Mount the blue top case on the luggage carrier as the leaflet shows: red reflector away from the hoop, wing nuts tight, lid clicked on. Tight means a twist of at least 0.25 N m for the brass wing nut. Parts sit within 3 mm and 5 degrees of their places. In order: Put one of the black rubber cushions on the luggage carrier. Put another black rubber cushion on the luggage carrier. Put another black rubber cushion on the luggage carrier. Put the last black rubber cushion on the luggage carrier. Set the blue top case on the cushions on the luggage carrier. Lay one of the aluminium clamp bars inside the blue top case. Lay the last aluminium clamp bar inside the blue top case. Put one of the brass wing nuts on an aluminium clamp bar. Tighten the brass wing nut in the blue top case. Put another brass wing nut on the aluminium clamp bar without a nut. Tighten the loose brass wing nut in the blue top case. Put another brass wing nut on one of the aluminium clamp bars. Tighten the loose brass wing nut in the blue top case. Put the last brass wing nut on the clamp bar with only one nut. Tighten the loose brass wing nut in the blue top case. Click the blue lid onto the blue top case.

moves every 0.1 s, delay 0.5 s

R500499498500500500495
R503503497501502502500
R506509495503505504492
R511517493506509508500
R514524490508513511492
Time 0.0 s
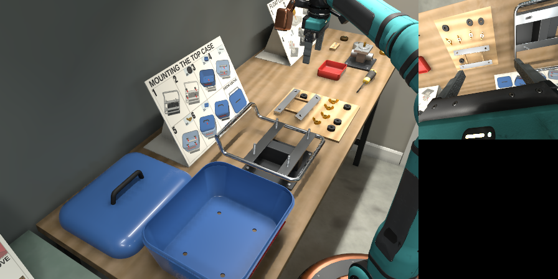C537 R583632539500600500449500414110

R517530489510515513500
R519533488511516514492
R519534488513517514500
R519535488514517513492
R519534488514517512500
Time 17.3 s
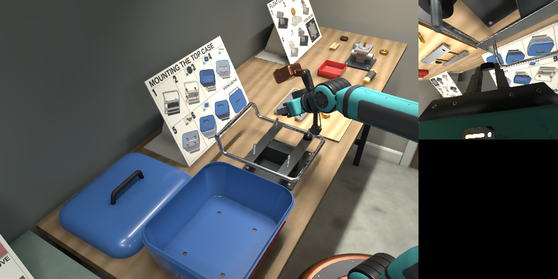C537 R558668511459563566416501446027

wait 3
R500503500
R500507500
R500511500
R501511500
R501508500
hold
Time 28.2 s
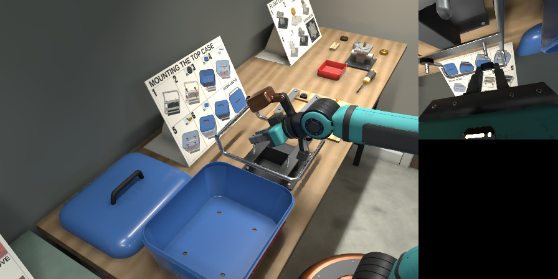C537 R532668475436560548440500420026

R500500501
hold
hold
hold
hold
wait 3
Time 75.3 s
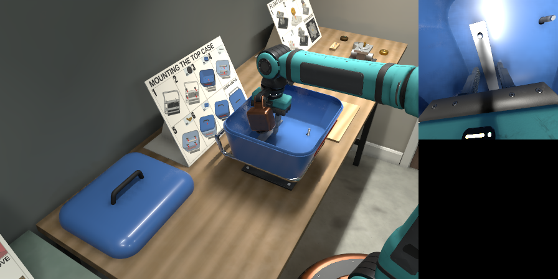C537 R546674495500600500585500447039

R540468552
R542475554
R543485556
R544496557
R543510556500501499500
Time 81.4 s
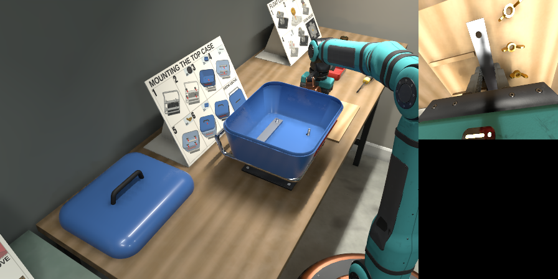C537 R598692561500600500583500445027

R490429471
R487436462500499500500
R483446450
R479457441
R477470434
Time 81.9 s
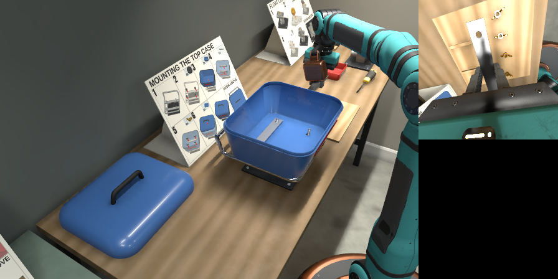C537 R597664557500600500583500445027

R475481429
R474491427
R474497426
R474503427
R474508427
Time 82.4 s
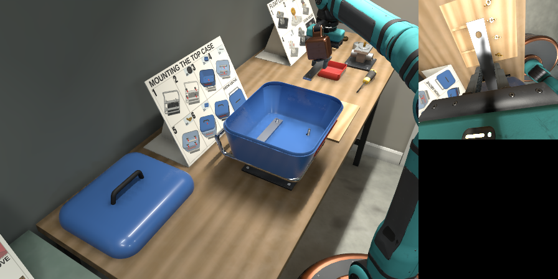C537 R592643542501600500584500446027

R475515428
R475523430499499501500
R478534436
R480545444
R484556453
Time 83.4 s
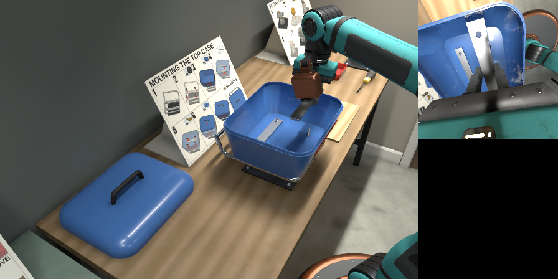C537 R572649488501600500584499446027

hold
hold
hold
hold
hold
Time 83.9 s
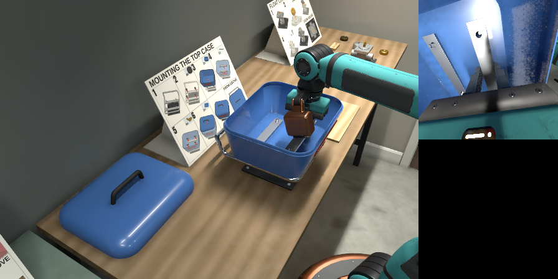C537 R568669478500600500584499446027

hold
R502499500
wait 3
R500503500
R500507501
R500510501
R500510501
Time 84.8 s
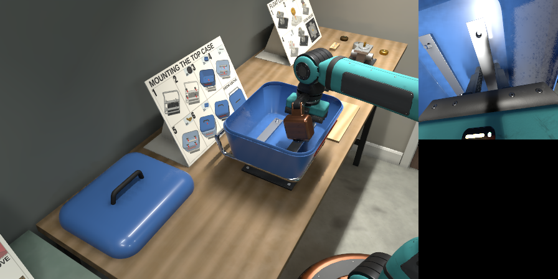C537 R569671478500600500584500446027

R501507500
hold
hold
hold
hold
R500505499
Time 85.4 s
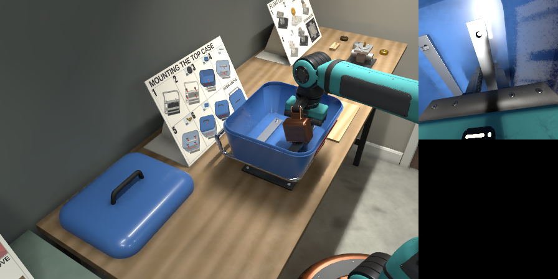C537 R568675479500600500584500446027

R500511499
R500511499
hold
R501501500
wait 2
R501500500500500500514
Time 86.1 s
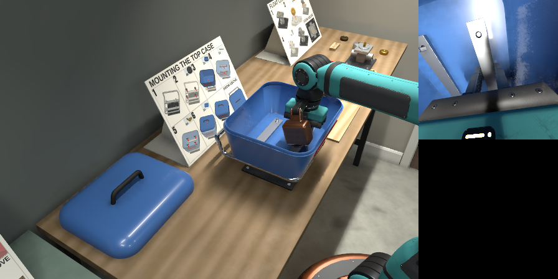C537 R568676479500600500584500446027

R501500500500500500512
hold
hold
hold
hold
R501485500
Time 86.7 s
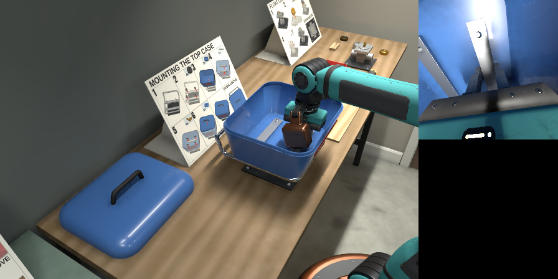C537 R568678479500600500584500446031

R502470502500501500503
R507453511500506500500
R513445520500513500496
R519444531500520500500
R523446538500524500500
R527453545500526500500
R530459551500526500500
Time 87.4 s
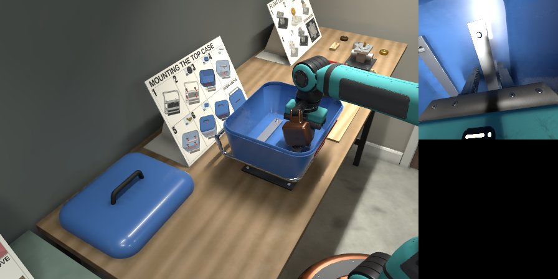C537 R569675479500600500584500446042

R533470555500526499500
R535479559500526499497
R537490561501527499507
R537498562501527499500
R537508561501527499500
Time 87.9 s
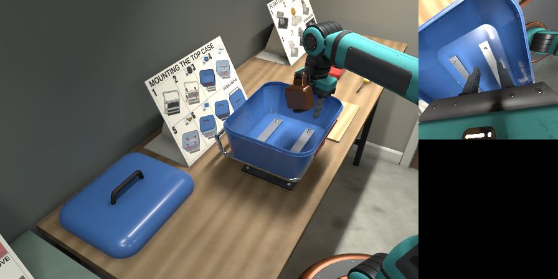C537 R576653492499600499566500425038

R536515560501526499500
R536523559501526499500
R535527557501526499503
R534531556501526499500
R533534555501526499494
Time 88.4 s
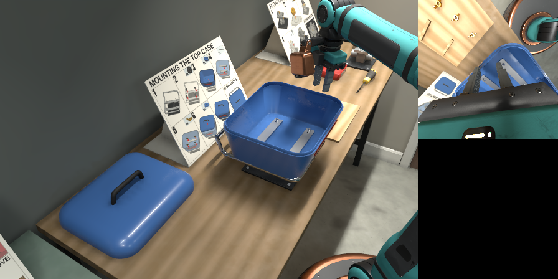C537 R589647516499600499535499406035

R532536553501526499500
R532538553501526500500
R531539551501526500500
R531540551500526500500
R530541550500526499500
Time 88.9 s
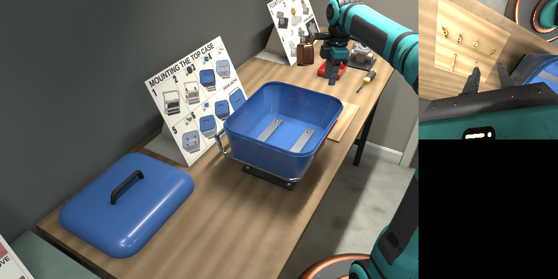C537 R601655537499600499504499400038

R528542547500525499503
R523540537501520499500
R516535525501513499500
R508523512501507500495
R504512505
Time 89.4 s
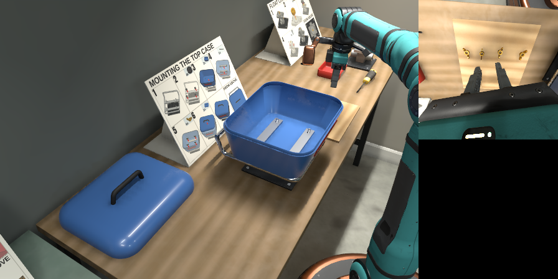C537 R613669558499600499469499405032

hold
hold
hold
hold
hold
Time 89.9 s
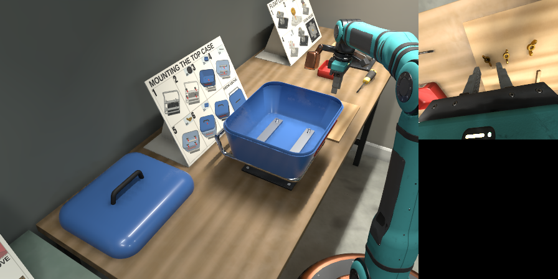C537 R621685572500600499446499416030

hold
hold
hold
R500498498
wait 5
R500506498
R499515498
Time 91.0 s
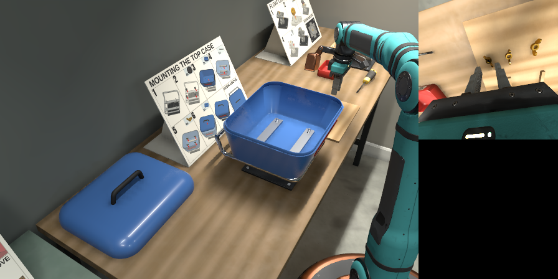C537 R621685572500600500445499416030

R499524498
R500528498
R500525498
R501520498
R500511499
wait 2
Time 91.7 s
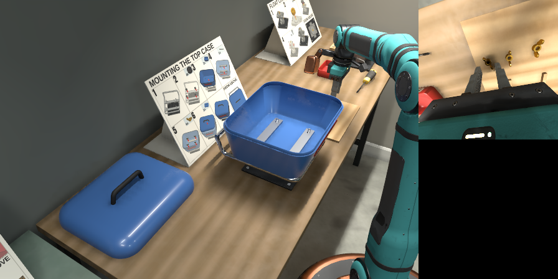C537 R621689572500600499445499416030

hold
hold
R501499499500500500478
hold
hold
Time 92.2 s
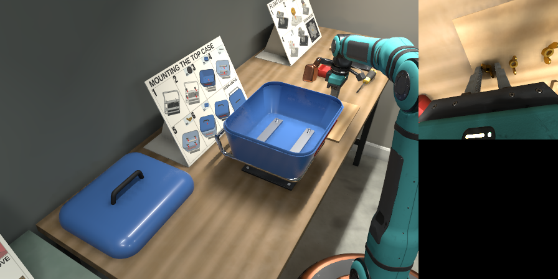C537 R621697572500600499445499416030

R500498498
hold
hold
hold
R497486496501499500500
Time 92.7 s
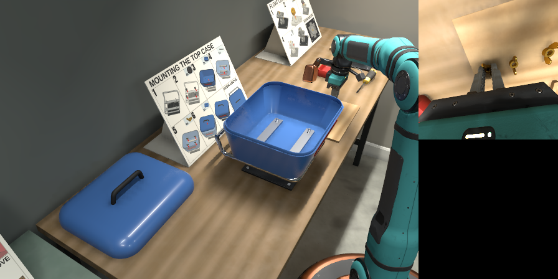C537 R621697572500600499445499416015

R493474493501496500500
R486463486501489500500
R481460480500482500500
R476462475500477500500
R473463473499475500500
R471465471500474500500
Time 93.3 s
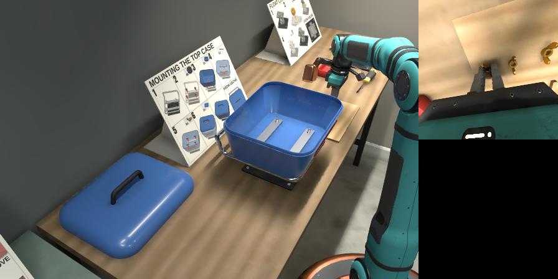C537 R621696572500600500446500416015

R470466471500474500500
R470467470500474500500
R470467470499474500500
R470467469499473501500
R470467470499473501500
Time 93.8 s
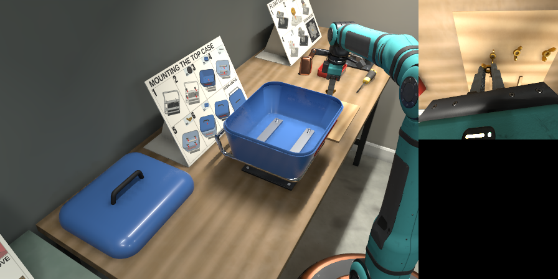C537 R613681564500600500469500405015

R470467469500473501500
R469468469500474500500
R469468469500474500500
R469468469499474500500
R470468470499474500500
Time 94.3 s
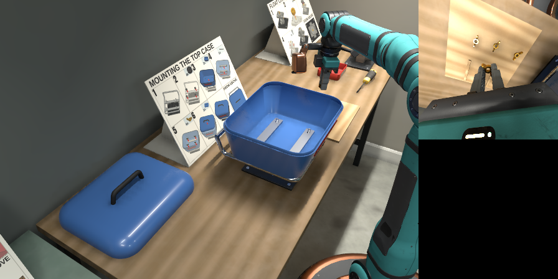C537 R599667551500600500509500400015

R470469469499474500500
R469470469500474500500
R468470468500473501500
R468472467500473501500
R467477467500473501500
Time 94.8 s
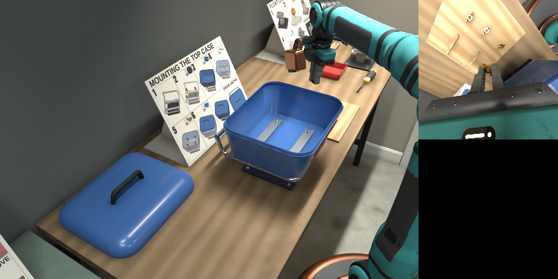C537 R588656540500600500540500409015

R467489466499474500500
R466503466499474500500
R468517468499474500500
R469526470500474501500
R472531471500473501500
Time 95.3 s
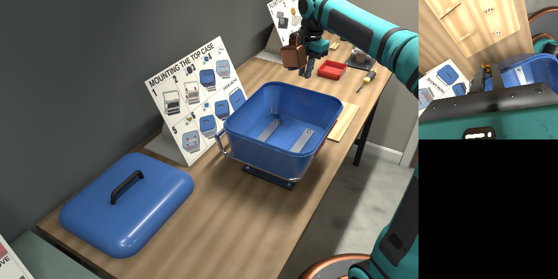C537 R576645529500600500571500429015

R474535473500474501500
R477541476500474500500
R481545480500477500500
R487544486500484500500
R494539491
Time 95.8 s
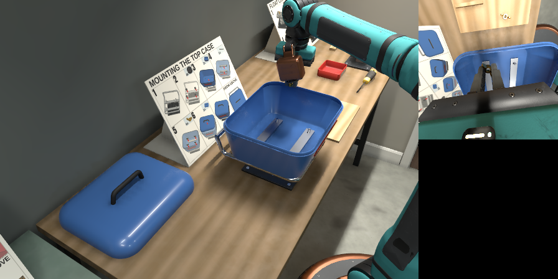C537 R562650515501600500593499462015

R498526496
R500514498
hold
hold
hold
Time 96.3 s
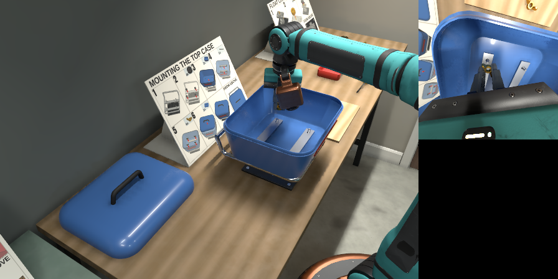C537 R555667508501600500599499489015

R500503500
R500508500
R500512500
R501512500
R501509499
hold
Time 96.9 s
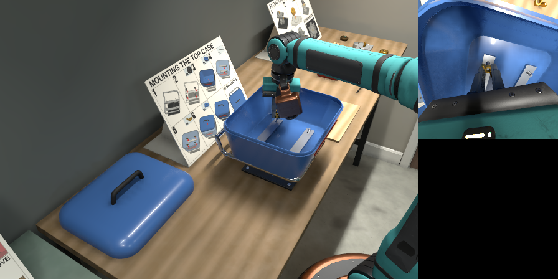C537 R555671508501600500599499490015

R500501500
hold
hold
R500501500500511500500
R500501500500521500525
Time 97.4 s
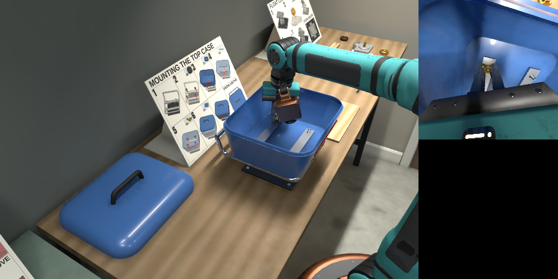C537 R555675508501600500599499490015

R500501500500522500500
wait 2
R502498500
R509498507
R518497513500500501500
R525497513
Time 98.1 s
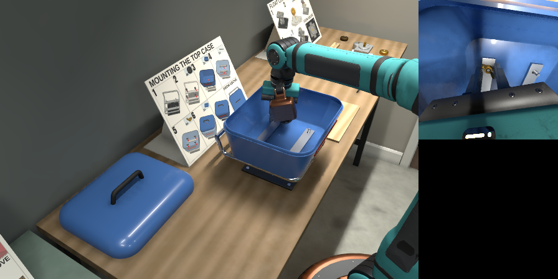C537 R555675508501600500596499472040

R528498507
R525499494
R520499482
R510499472
R500499468
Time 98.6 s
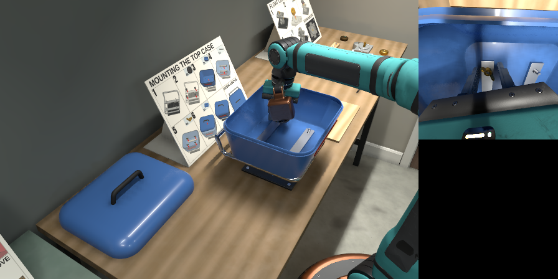C537 R556675510501600500595499470040

R488498471
R480499477
R476499489
R476499502
R482499516
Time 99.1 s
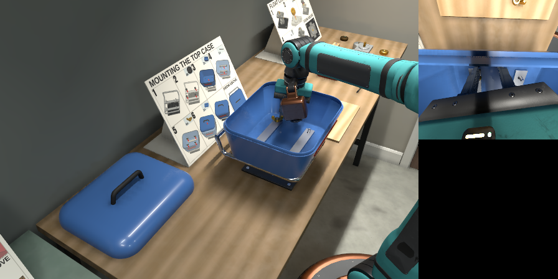C537 R565675508500600500595500469040

R490499525
R502499530
R513499529
R521499521
R526499509
